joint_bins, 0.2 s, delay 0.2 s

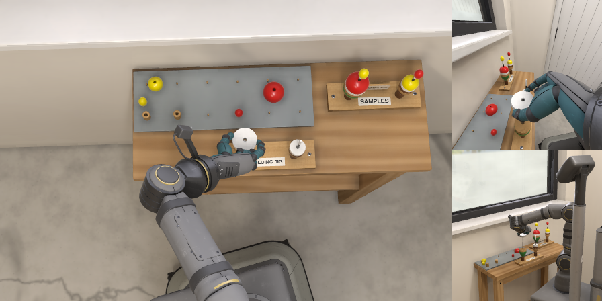R joints -14 -9 1 122 125 -79 -13, 407 -84 190, 59 -34 -73, -50 -87 0, 26, tips 13 14 104, 13 66 105, 5 38 53. Torso joints 443. Camera 187 6 1318, 18 -5 -98, -27 -96 -1

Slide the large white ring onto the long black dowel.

128 129 128 130 127 130 131 33 128 128 128 128 128 128 128 128 128 128
